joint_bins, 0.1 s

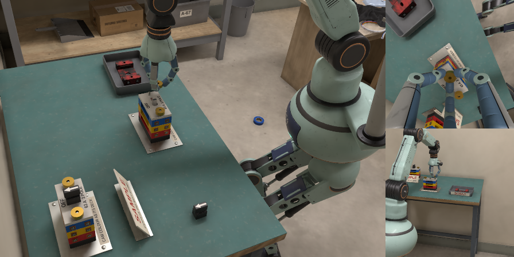R joints -13 21 86 -3 64 -122, 498 117 135, -1 -1 -100, -73 68 1, 19, tips 0 -17 146, 15 9 147, -15 9 146. Torso joints 215. Camera 505 1014 796, -9 -73 -68, -100 5 9

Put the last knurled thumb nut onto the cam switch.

128 131 124 128 129 97 8 128 128 128 128 128 128 128 128 128 128
